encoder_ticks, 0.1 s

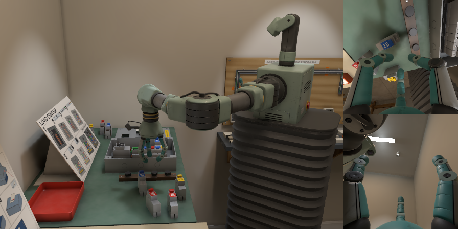R joints -19 21 -11 136 -151 -77 -24, 204 -202 345, -1 15 99, 90 -43 8, 142, tips 0 -82 147, 71 41 147, -71 41 147. L joints 91 84 -93 111 -124 107 -46, 374 476 124, 0 -1 -100, 78 -63 1, 39, tips 0 27 146, 23 -14 146, -24 -14 146. Torso joints 387. Base. Camera -260 1302 604, 53 -80 -29, -84 -55 1
1830,2282,1927,3597,333,1169,1772,142,0,-82,147,71,41,147,-71,41,147,3085,3000,992,3311,635,3261,1528,39,0,27,146,23,-14,146,-24,-14,146,387,0,0,2048

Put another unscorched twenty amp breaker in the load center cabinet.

1831,2282,1927,3596,334,1169,1773,142,0,-82,147,71,41,147,-71,41,147,3076,3119,1000,3285,632,3260,1430,39,0,27,146,24,-14,146,-24,-14,147,387,0,0,2048
